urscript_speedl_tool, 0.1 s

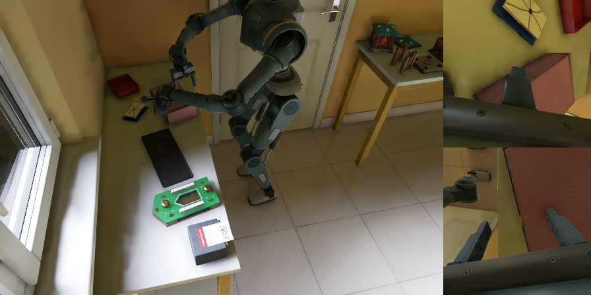R -181 987 1352, 9 99 5, -86 10 -50, 82. L -314 1003 1218, -41 76 51, 7 -53 84, 0. Base. Camera 1100, 0 73 69, 100 0 0

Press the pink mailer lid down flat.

speedl(in_tool([-0.011, -0.034, 0.067, 0.00, 0.00, 0.00]), a=5) # right
rq_move(64) # right
speedl(in_tool([-0.003, -0.037, -0.179, -0.15, 0.35, -0.42]), a=5) # left
rq_move(185) # left
set_base([0.000, 0.000, 0.00])
